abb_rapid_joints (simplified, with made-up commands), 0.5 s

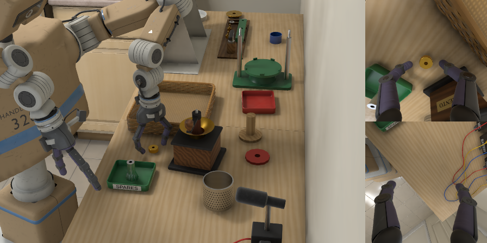R joints 150 22 -120 127 -50 23 -150, 349 -150 200, 27 11 -96, 94 -26 24, 126, tips 0 -74 146, 0 74 147. L joints 118 34 -125 136 -61 3 71, 281 247 24, 0 0 -100, 43 90 0, 57, tips 0 36 146, 0 -37 146. Torso joints 500. Base. Camera 1130 -925 1025, -45 71 -54, 86 52 -3
T_ROB_R: MoveAbsJ [150.3,21.9,-120.3,127.5,-49.9,23.0,-150.2], v10, fine, tool0;
T_ROB_R: g_MoveTo 126.1;
T_ROB_R: Set_thumb [0.0,-74.4,146.1];
T_ROB_R: Set_index [0.0,73.7,146.7];
T_ROB_L: MoveAbsJ [118.3,33.9,-124.9,135.9,-61.1,2.6,70.6], v10, fine, tool0;
T_ROB_L: g_MoveTo 56.6;
T_ROB_L: Set_thumb [0.0,36.1,145.9];
T_ROB_L: Set_index [0.0,-37.1,146.2];
Set_torso [499.9];
Set_base [0.0,0.0,0.0];

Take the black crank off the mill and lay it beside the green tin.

T_ROB_L: MoveAbsJ [131.9,36.4,-117.9,139.0,-65.3,17.0,52.7], v200, fine, tool0;
T_ROB_L: g_MoveTo 113.9;
T_ROB_L: Set_thumb [0.0,66.0,146.3];
T_ROB_L: Set_index [0.0,-64.8,146.4];
